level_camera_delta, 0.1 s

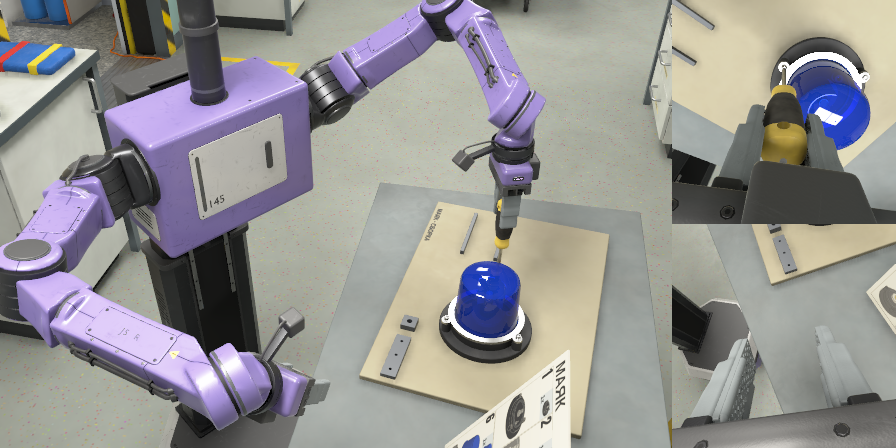R -69 783 660, 36 71 61, 86 0 -50, 50. L 276 786 1032, 3 100 0, 7 0 -100, 32. Base. Camera 1864, -2 61 79, 100 3 0

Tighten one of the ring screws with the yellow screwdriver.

R500500500 L500503501500542500468
